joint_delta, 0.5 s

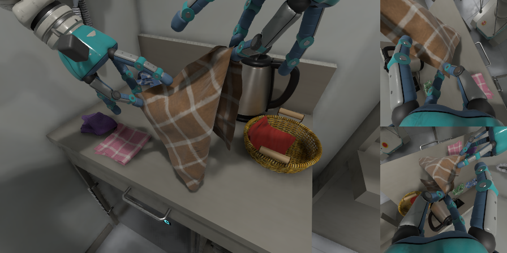R joints 82 39 -74 118 70 -63 86, 393 11 458, 23 44 -87, 93 15 33, 0, tips 0 -6 123, 75 0 122, 0 8 123, -75 0 122. L joints 22 39 -21 115 70 -82 40, 410 170 356, 13 -60 -79, -99 1 -17, 0, tips 0 7 125, 76 0 121, 0 -4 127, -75 0 122. Torso joints 560. Base. Head 13 41. Camera 158 18 531, 73 16 -66, 22 -98 0

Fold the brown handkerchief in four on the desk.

R451475495512434489649500t500508495i500500500m500487492r499500500 L582537452508480398525500t500478485i500500500m500533478r500500500 B500500500 E501500
